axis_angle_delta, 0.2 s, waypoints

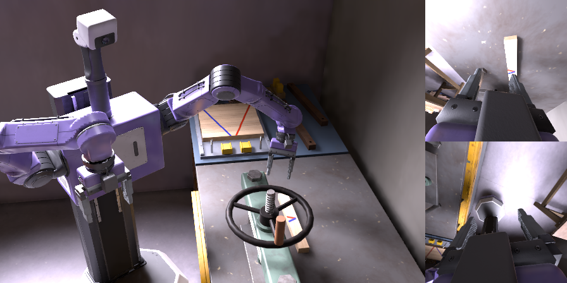R 470 -186 460, 0 0 -100, 0 -100 0, 94. L 356 508 144, 19 -34 -92, 78 62 -6, 64. Base. Camera 1263 -466 1197, -66 49 -57, 60 80 -1

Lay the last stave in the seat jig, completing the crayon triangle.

right position: 0.0 0.0 0.0
left position: 8.3 -2.4 0.7; rotation: -0.23 -0.47 0.85 18.1
base: 0.0 0.0 0.0
